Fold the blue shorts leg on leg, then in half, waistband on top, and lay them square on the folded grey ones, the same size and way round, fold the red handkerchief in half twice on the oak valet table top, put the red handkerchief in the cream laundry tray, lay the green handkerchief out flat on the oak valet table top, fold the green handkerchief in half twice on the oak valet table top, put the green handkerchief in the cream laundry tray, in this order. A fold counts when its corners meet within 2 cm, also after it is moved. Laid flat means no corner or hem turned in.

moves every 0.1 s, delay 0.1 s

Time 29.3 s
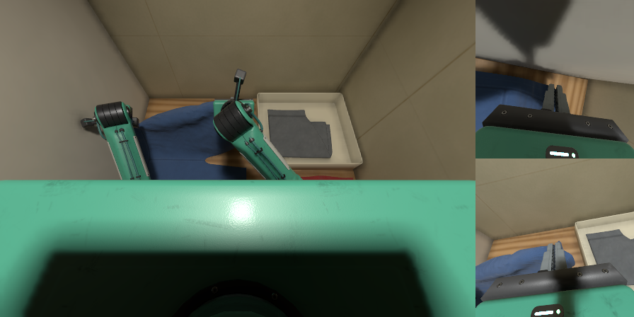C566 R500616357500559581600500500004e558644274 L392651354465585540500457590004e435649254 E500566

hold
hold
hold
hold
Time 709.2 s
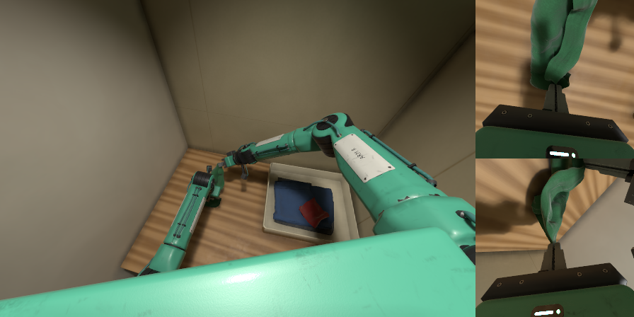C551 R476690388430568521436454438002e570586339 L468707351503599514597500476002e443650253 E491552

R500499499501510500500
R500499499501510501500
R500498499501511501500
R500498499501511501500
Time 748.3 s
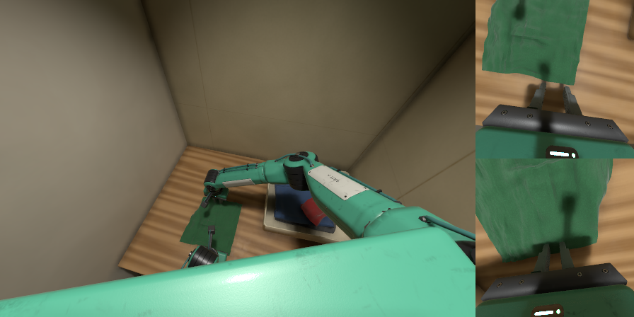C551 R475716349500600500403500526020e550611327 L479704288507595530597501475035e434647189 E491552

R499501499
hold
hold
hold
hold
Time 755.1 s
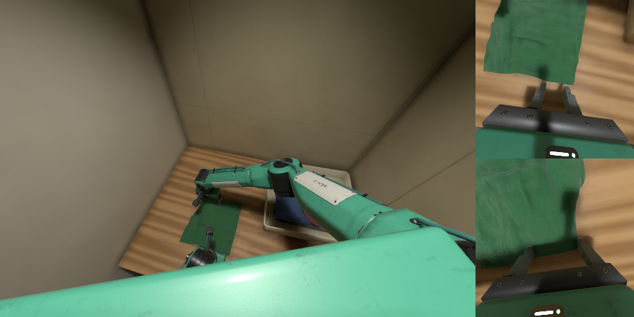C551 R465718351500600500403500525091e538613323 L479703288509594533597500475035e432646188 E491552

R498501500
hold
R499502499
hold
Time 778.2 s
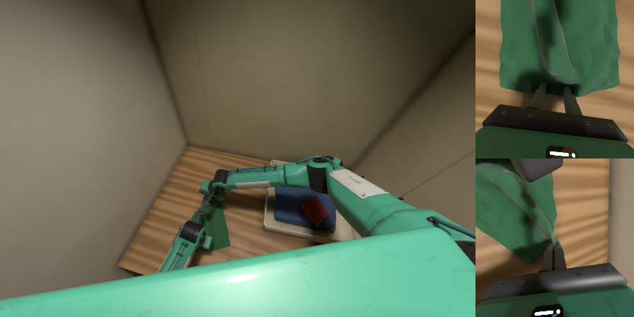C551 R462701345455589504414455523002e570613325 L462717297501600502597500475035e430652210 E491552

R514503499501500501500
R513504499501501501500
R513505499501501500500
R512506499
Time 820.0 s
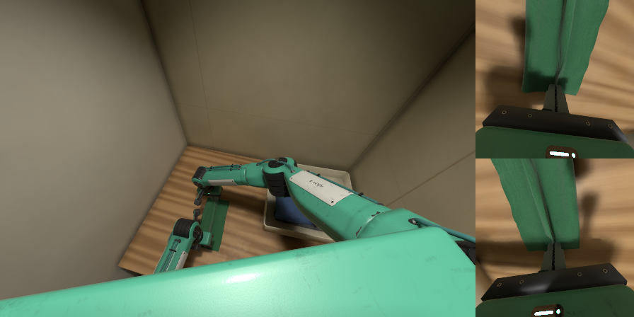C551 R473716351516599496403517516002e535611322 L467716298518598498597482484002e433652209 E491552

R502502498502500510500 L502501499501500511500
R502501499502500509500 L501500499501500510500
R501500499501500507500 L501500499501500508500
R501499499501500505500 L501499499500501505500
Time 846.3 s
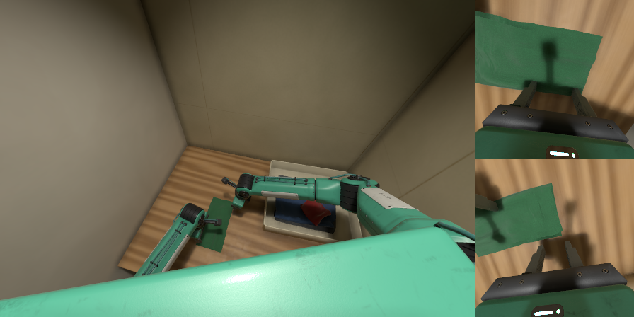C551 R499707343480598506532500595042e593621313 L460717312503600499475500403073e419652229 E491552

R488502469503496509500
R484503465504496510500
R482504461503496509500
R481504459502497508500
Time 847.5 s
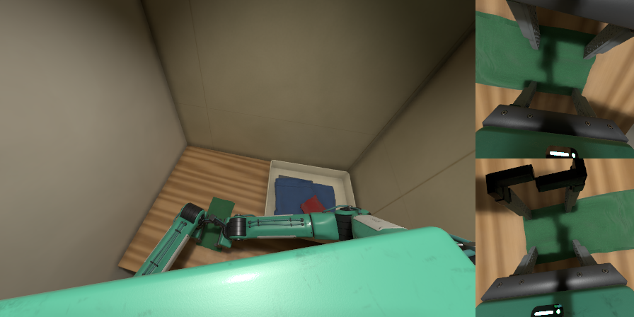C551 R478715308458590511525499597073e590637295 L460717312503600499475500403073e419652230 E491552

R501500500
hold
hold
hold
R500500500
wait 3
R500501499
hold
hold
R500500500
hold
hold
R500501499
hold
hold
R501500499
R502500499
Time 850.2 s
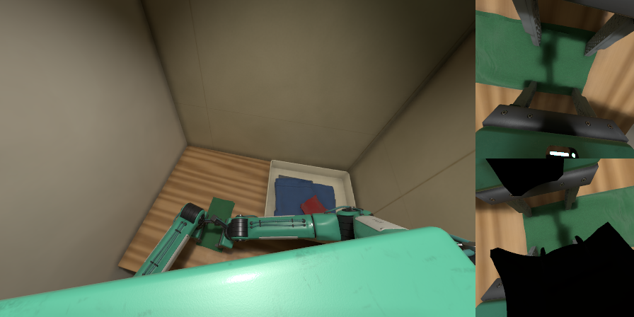C551 R480716307457590511525500597073e591637294 L461717312503600499475500403073e419652230 E491552

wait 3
R502502498
R503502498
R504502498
R505502498
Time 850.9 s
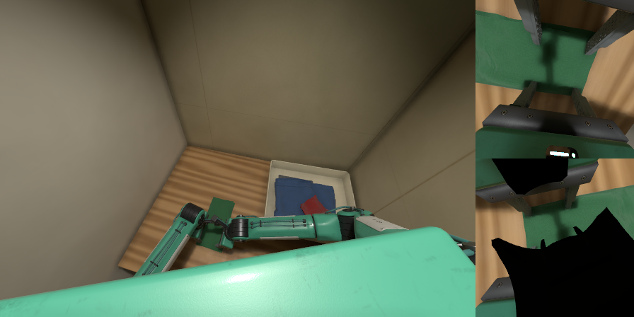C551 R481716307457590511525500597073e592637294 L461717312503600499475500403073e419652230 E491552

R505502498
R504503498
R503503498
R503502498
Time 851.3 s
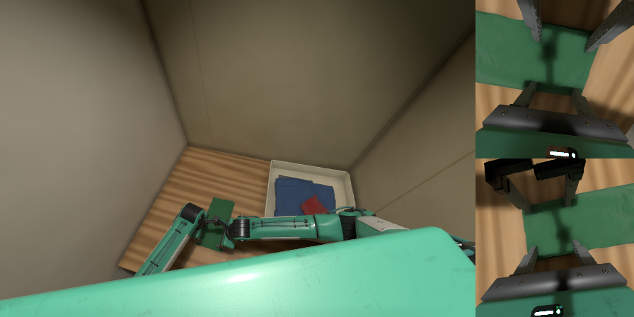C551 R482716307457590511525500597073e593636293 L461717312503600499475500403073e419652230 E491552

hold
hold
hold
L500499499
L500496499
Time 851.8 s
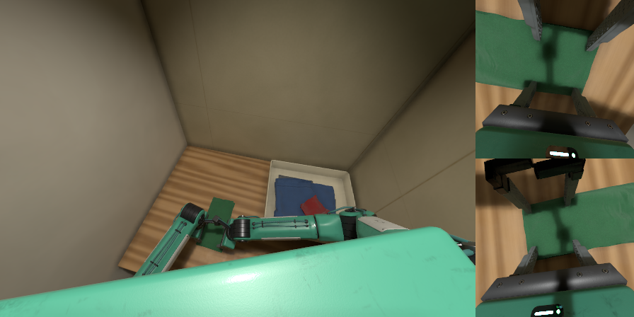C551 R482716307457590511525500597073e593636293 L461717312503600499475500403073e419652230 E491552

R502501499 L501492500
R502498500 L501489502500500498490
R503491503 L504487510500500496490
R503485509500500499490 L505487518499500495479
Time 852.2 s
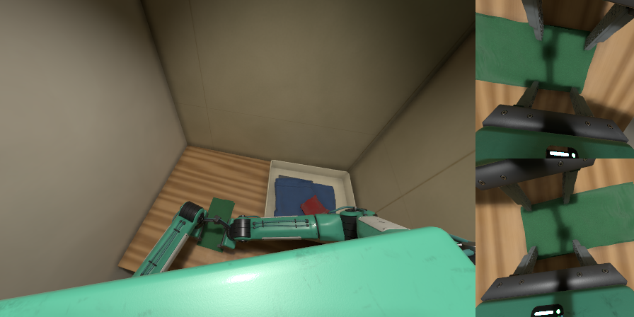C551 R483714307458590511525499597073e594636294 L461713314506600499475500403063e419652231 E491552

R504485517499500498471 L506489525499500494500
R506489525499500497500 L505491527499500495500
R508493529499500497500 L503494527499500496500
R509495530 L503495525499500496500
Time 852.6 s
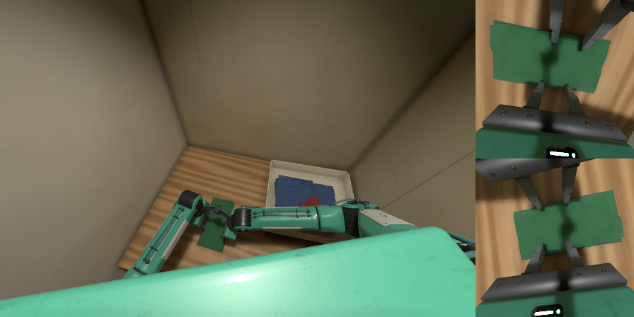C551 R485710316461592510525500597044e595631300 L463710325513599497475500403044e421651240 E491552

R509496530500500498500 L504495524499500496500
R508497529500500497500 L504496524499500496500
R507498530499500497500 L505498526499500496500
R506500530499500498500e494488517 L507500528499500497500e514494528
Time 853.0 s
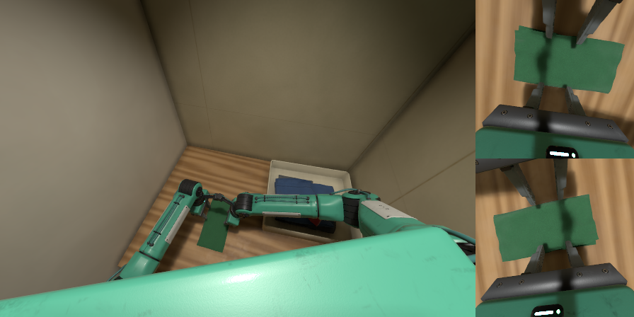C551 R488709328464593510525500597044e594628304 L464709334518598495475500403044e422650248 E491552

R506502530499500498500 L508502528499500498500
R505503530499500498500 L510503528499500498500
R503504527499500498500 L508504525499500498500
R501504523499500498500 L508504521499500498500
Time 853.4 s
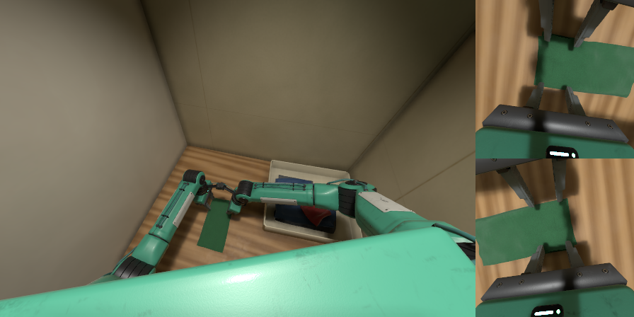C551 R490710340466594508525501597044e592624310 L468710346521597493475499403044e428647260 E491552

R500503518 L506504516
R501502512499501499500 L505503512500500499500
R501501506
L501499501
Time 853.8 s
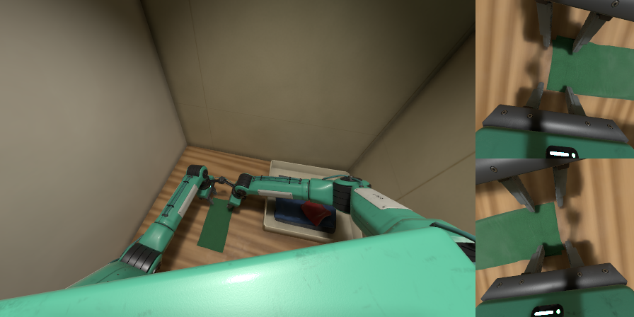C551 R491712347468595506525502597044e588623313 L471712353523597492475498403044e432644268 E491552

hold
hold
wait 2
R499500499 L499500500
hold
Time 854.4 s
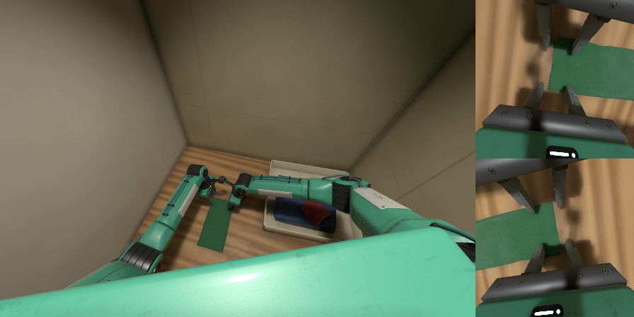C551 R491712348468595506525502597044e588623313 L471712353523597492475498403044e432644269 E491552

R499500498
hold
hold
R500500499 L501501499
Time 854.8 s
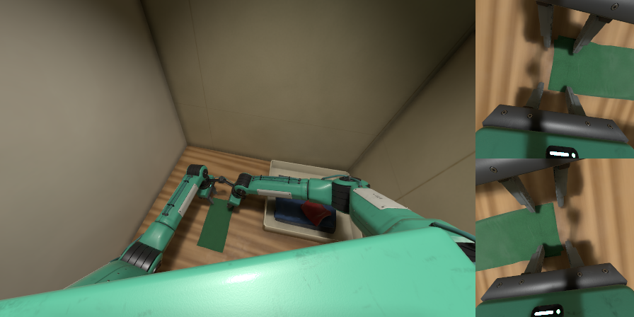C551 R491712347468595506525502597044e587623313 L470712353523597492475498403044e432644269 E491552

R499502500 L501503499
R499504500501499500500 L501504499
R499504500 L501504499
R500505500 L501505499
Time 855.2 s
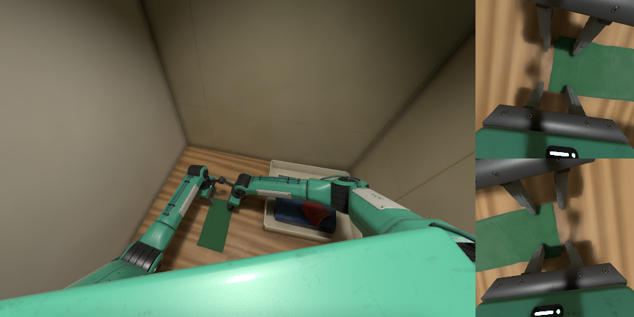C551 R490714348468595507525501597044e586624312 L471714353523597492475498403044e432644269 E491552

R500504500 L501505499
R500503499 L501504499
R499502499 L501502499
L500501499
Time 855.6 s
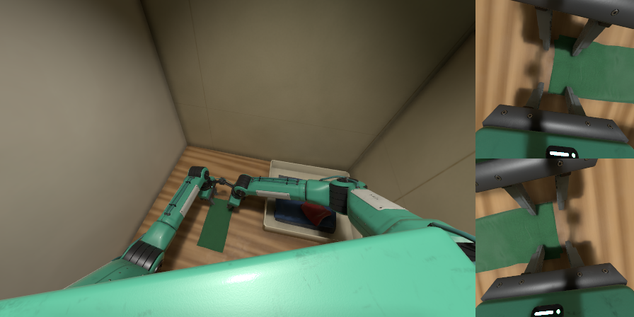C551 R490715348468595507525501597044e586624312 L471716353523597492475498403044e433644269 E491552

hold
R500499499
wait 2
L500500499
R500500499 L500501499
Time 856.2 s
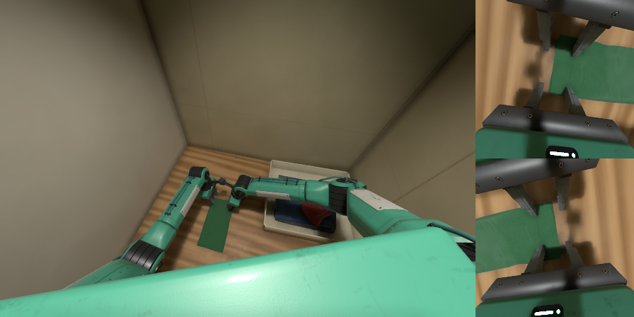C551 R490716348468595507525501597044e585624312 L471716353523597492475498403044e433644270 E491552

L501501499
R499500499
R499500499 L500500499
L500501499
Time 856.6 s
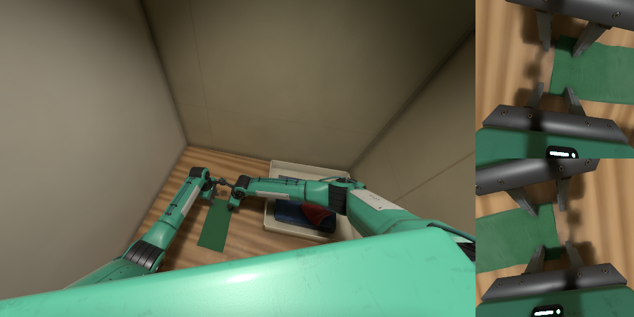C551 R490716348468595507525501597044e585624312 L472717353523597492475498403044e433643270 E491552

R499500499
R500501499 L500501499
R501500499500500499500
R503500499
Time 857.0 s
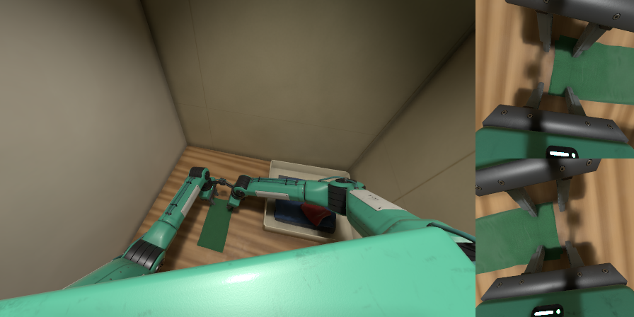C551 R490716348469595507525501597044e585624312 L472717353523597492475498403044e433643270 E491552

R503501498499500498500
R504501498
R504501498500500498500
R504501498500500498500
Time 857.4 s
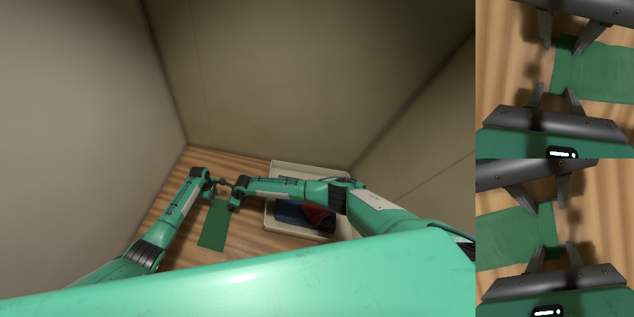C551 R491717348470595506525502597044e585624312 L472717353523597492475498403044e434643270 E491552

R504501498500500498500 L500500499
R504502498500500498500
R504502499500500498500
R504501499 L500501499500500500500
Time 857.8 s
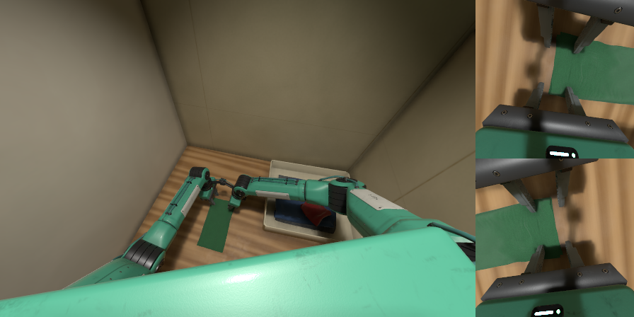C551 R492717348472596505525502597044e585624313 L472717353523597492475498403044e434643270 E491552

hold
R502502499500500499500
hold
hold
R502502499500500499497 L499500499500500500497
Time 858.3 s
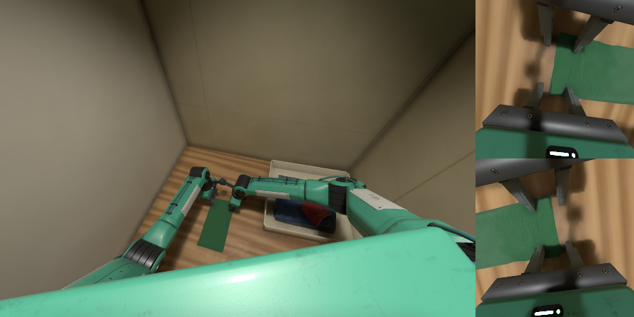C551 R492717348473596505525502597044e585624313 L472717353523597492475498403044e434643271 E491552

R502501498 L499501498
R501501498499500500494 L499501498500500500496
R501501497 L499500497
R501501497499499500493 L499501497500500500496
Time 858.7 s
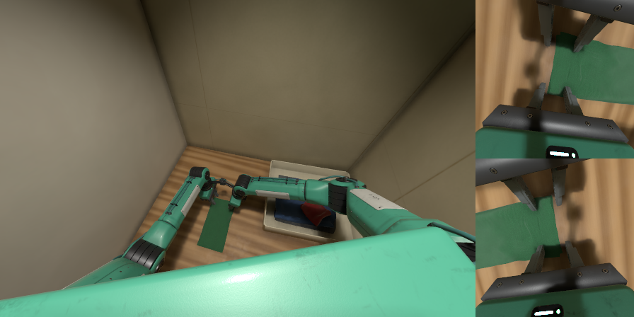C551 R492717347473596504525503597041e585624313 L472717353523597491475497403038e434643270 E491552

R501501497 L499501496
R500501497500500499496 L499500496500500500496
R500501496 L498501496
R500501496499500500495 L498501496500500500496
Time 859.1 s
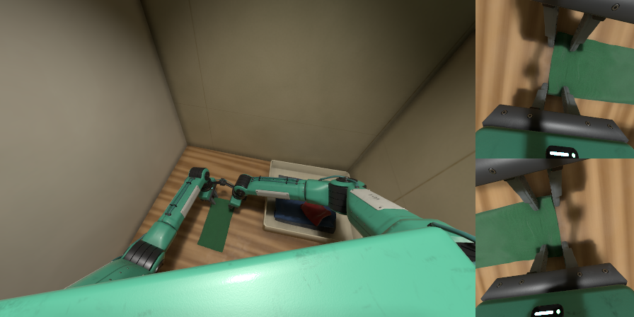C551 R492717346473596503525504597030e585624313 L472717352523597491475497403029e433644269 E491552

R500501496
R501501496499500500500 L499501497
L499501497499500500500
hold
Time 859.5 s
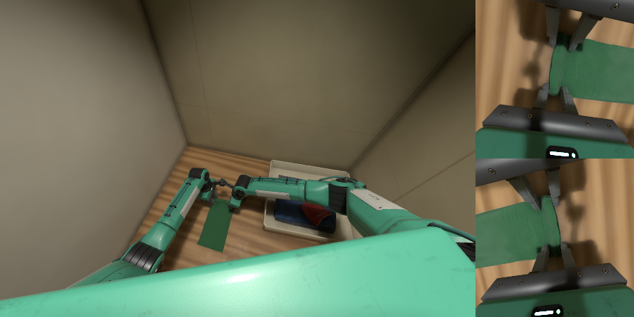C551 R492717345472596502525505597025e585624312 L471717351524597491475497403025e433644269 E491552

hold
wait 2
R501501498500500499497 L499500498500500501496
R500501498499500500497 L498500497
R500501497499500500496 L498501497
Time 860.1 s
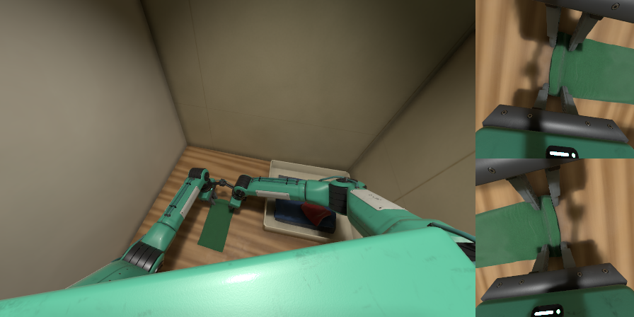C551 R492717345472596502525505597023e585624312 L471717351523597490475496403025e433644269 E491552

R500500497 L499501497500500500496
R500501496499500500496 L499501497499501500500
R500501496 L499501497499500501497
R501500497499501500497 L498500497
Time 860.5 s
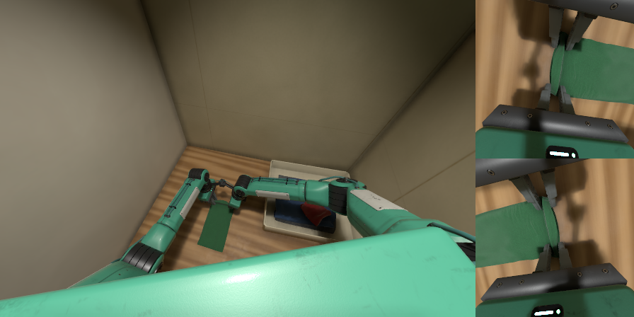C551 R492717345471596500525507597016e585624312 L471717350523597489475495403014e433644269 E491552

L499500498500500500500
R500501499
R500501499 L499501499
hold
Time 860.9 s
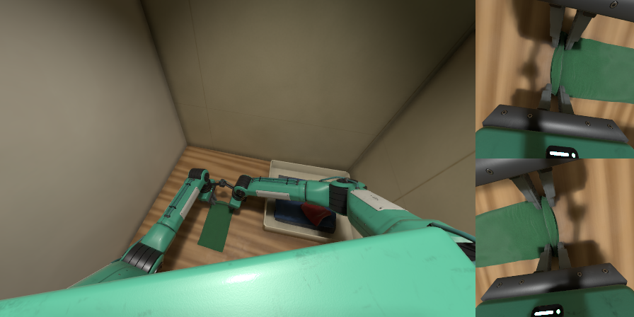C551 R492717344471596500525508596014e585624312 L471717350523597489475495403014e433644268 E491552

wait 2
R500500498500499500496 L499501498500500500496
R500500497 L499500497
R500500497 L498500497500500500497
R500500497500500499497 L498500497
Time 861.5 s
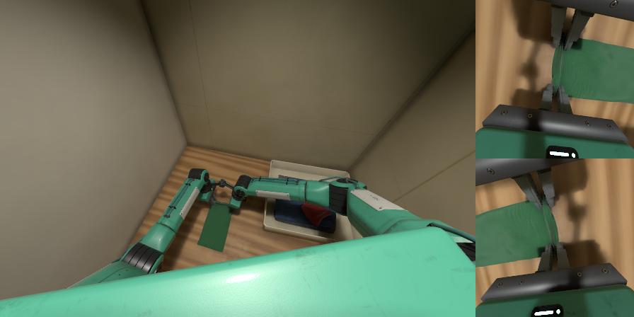C551 R492717344471596500525508597010e586624312 L471717349523597489475495403009e432644268 E491552

R500500497 L499500497
R500500497500500499497 L499500497
L499500498500500501497
L499500498500500501506
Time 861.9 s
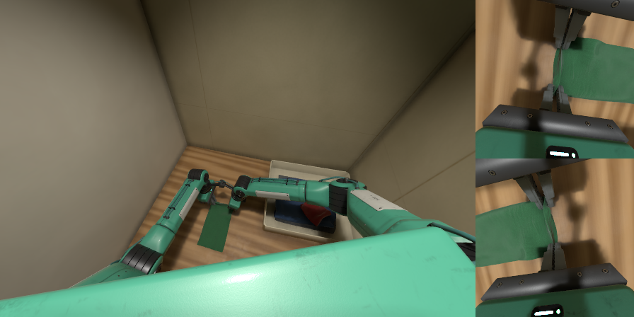C551 R492716343472596500525508597002e586624312 L471717349523597489475495403004e432645267 E491552

L500501499500500500497
hold
R501501499500500500506
L500500499500500500506
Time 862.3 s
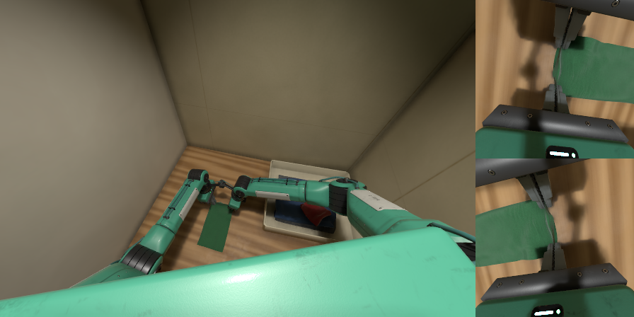C551 R492716343472596500525508597002e586624312 L471717349523597489475495403003e432645267 E491552

hold
hold
hold
hold
R501497498502500499500 L500496498
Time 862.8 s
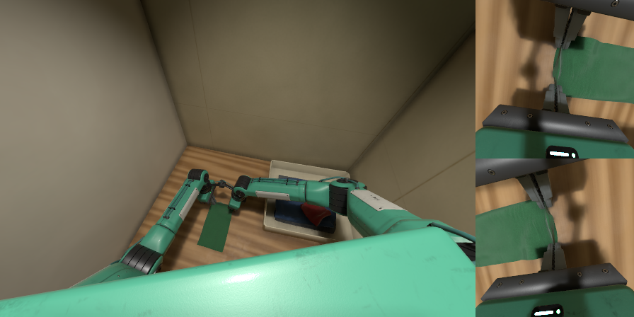C551 R492716343472596500525508597002e586624312 L471717349523597489475495403003e432645267 E491552

R500494498503500499500 L500492497501499500500
R499490496504500499500 L499487496503499500500
R499486494504500498500 L499484495504500499500
R498484492505500498500 L498483493504500499500
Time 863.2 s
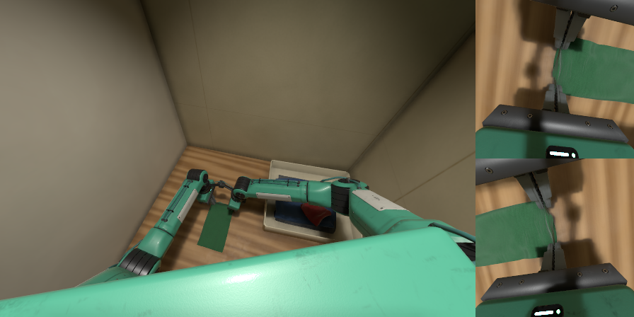C551 R491713342473596504525503597002e587624311 L470713347523597491476497403003e431646264 E491552

R497484491505500499500 L497484491504500499500
R497485489505500499500 L498485490505500499500
R497486488505500499500 L498486488505500498500
R497487487505500498500 L497486487505500498500
